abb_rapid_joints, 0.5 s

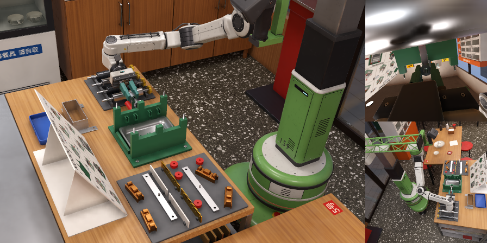R joints 86 55 -82 77 129 -102 86, 695 -201 922, -2 97 -26, -100 -2 0, 24. Torso joints 475. Base. Camera 1268 1172 1953, -40 -68 -61, -88 47 6
MoveAbsJ [86.4,55.3,-81.9,77.4,128.9,-101.6,86.3], vmax, fine, tool0;
g_MoveTo 24.4;
Set_torso [474.8];
Set_base [0.0,0.0,0.0];

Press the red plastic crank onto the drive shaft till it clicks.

MoveAbsJ [87.2,54.5,-82.5,80.0,128.4,-100.3,87.3], vmax, fine, tool0;
g_MoveTo 0.0;
